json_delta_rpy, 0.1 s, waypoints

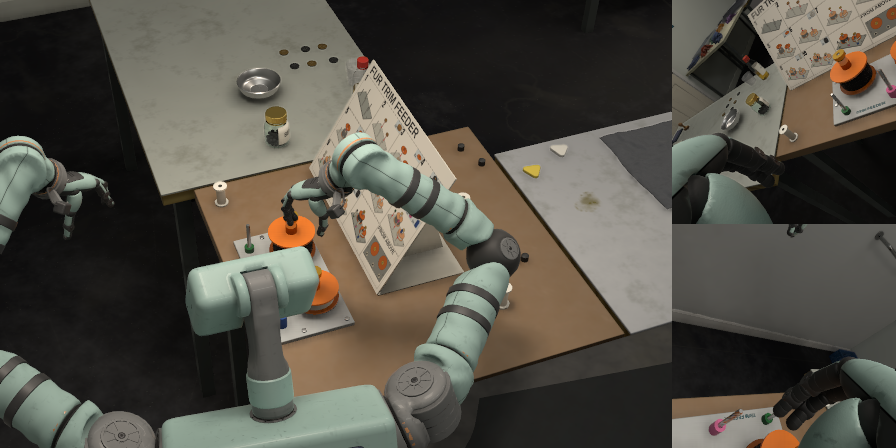R 550 -124 217, 0 1 -100, 68 73 1, 46, tips 13 10 104, 18 69 105, 3 69 105. L 610 244 252, -1 0 -100, -71 71 0, 81, tips 13 11 103, 18 -89 104, 4 -89 106. Base. Camera -731 103 1428, 71 -16 -68, -21 -98 0

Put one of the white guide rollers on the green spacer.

{"right": {"position": {"x": 55.6, "y": -73.6, "z": 50.0}, "rotation": {"roll": -0.1, "pitch": -0.6, "yaw": -7.3}, "thumb": {"thumb_x": 0.0, "thumb_y": -0.1, "thumb_z": 0.0}, "index": {"index_x": 0.0, "index_y": 0.2, "index_z": 0.0}, "middle": {"middle_x": 0.0, "middle_y": 0.2, "middle_z": 0.0}}, "left": {"position": {"x": 0.1, "y": 0.1, "z": 0.1}, "rotation": {"roll": 0.0, "pitch": -0.4, "yaw": -0.3}, "thumb": {"thumb_x": 0.1, "thumb_y": -0.1, "thumb_z": 0.0}, "index": {"index_x": -0.1, "index_y": 0.8, "index_z": 0.0}, "middle": {"middle_x": 0.1, "middle_y": -0.2, "middle_z": 0.0}}, "base": {"forward": 0.0, "left": 0.1, "turn_left": 0.0}}
